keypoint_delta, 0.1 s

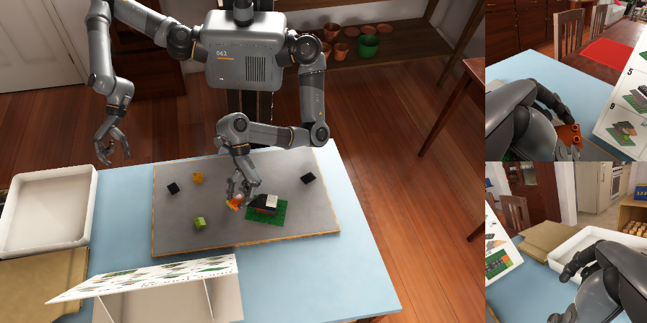R -430 868 674, 35 74 -57, -85 -1 -52, 27, tips 17 16 123, 26 76 124, 6 44 75, -13 40 67. L -45 891 525, -43 75 -51, -84 -12 53, 13, tips 15 -26 123, 25 -67 124, 6 -44 63, -14 -42 56. Base. Camera 1029, -2 80 60, 100 3 0

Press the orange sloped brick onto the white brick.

R500500500504500502496500498t500500500i500500500m500500499r500500500 L528495494496502514471499523t503484496i499516495m500500500r500500500 B500500500
